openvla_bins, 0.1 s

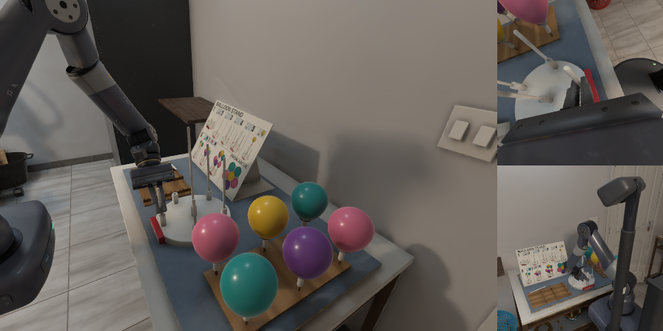R -242 119 654, 33 92 -21, -86 20 -48, 6. Base. Camera 1340, 5 -89 -45

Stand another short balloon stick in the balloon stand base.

127 129 128 128 128 128 0 128 128 128
